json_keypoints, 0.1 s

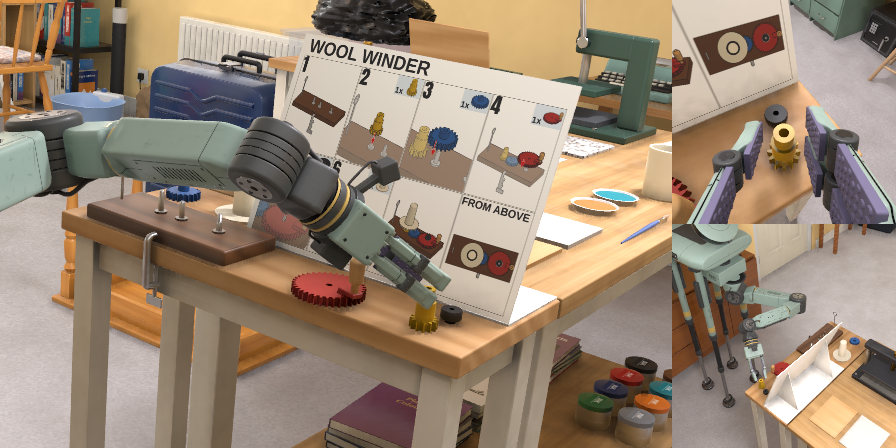R 699 -331 63, 68 -44 -58, -55 -84 0, 34. Base. Camera -335 -820 467, 82 48 -29, 53 -84 10
{"arm": {"points": [617.5, -277.6, 133.0, 714.0, -308.2, 63.0, 684.2, -353.6, 62.9]}, "base": [0.0, 0.0, 0.000]}

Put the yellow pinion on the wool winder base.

{"arm": {"points": [621.0, -280.1, 118.0, 717.0, -311.3, 48.0, 688.0, -355.5, 47.9]}, "base": [0.1, -0.2, 0.000]}
